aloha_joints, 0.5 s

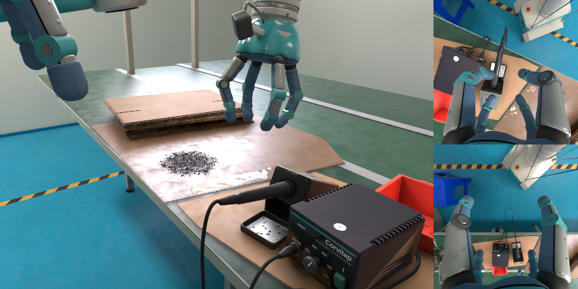R joints 118 27 -74 79 115 -97 -11, 418 20 294, 0 0 -100, 0 100 0, 126, tips 0 -73 123, 72 0 123, 0 72 123, -72 0 123. L joints 92 57 -74 61 -70 96 -131, 571 315 189, -10 -19 -98, -91 -39 16, 56, tips 0 36 123, 34 0 123, 0 -34 123, -34 0 123. Torso joints 343. Camera 588 -123 325, -15 91 -38, 99 17 2
[1.604, 0.999, -1.299, 1.068, -1.225, 1.675, -2.295, 0.45, 0.000, 0.036, 0.123, 0.034, 0.000, 0.123, 0.000, -0.034, 0.123, -0.034, 0.000, 0.123, 2.063, 0.476, -1.287, 1.374, 2.007, -1.687, -0.198, 1.00, 0.000, -0.073, 0.123, 0.072, 0.000, 0.123, 0.000, 0.072, 0.123, -0.072, 0.000, 0.123, 0.343]

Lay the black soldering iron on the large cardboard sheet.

[1.571, 0.833, -1.296, 0.853, -1.250, 1.679, -2.622, 0.49, 0.000, 0.038, 0.123, 0.038, 0.000, 0.124, 0.000, -0.038, 0.124, -0.038, 0.000, 0.124, 2.062, 0.477, -1.287, 1.374, 2.008, -1.687, -0.198, 1.00, 0.000, -0.073, 0.123, 0.072, 0.000, 0.123, 0.000, 0.072, 0.123, -0.072, 0.000, 0.123, 0.343]
